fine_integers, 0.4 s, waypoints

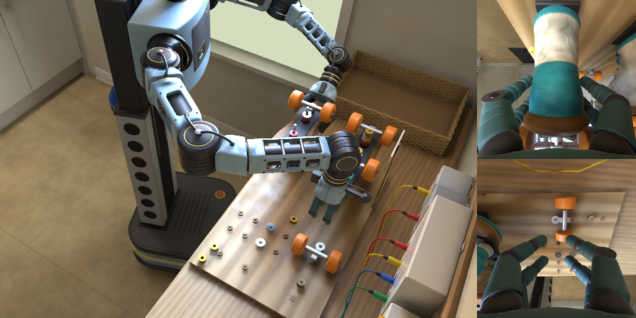R 529 -409 201, -1 1 -100, -34 -94 0, 26, tips 19 -21 131, 19 21 131, -19 21 131, -19 -21 131. L 466 -52 155, -28 -77 -57, 94 -34 0, 66, tips 19 41 131, 19 -41 131, -19 -42 131, -19 42 131. Base. Camera 418 -1084 1118, -11 65 -75, 98 19 2
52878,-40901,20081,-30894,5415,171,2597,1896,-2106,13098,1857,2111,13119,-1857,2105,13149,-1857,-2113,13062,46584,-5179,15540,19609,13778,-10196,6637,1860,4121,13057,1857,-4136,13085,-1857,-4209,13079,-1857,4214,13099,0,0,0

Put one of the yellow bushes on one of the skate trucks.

53392,-43819,8787,-30970,5446,22,2570,1891,-2136,13099,1857,2079,13111,-1857,2097,13154,-1857,-2122,13057,46596,-5169,15534,19604,13764,-10195,5174,1857,1254,12467,1957,166,11786,-1757,97,11782,-1757,-82,11895,-5,-11,3
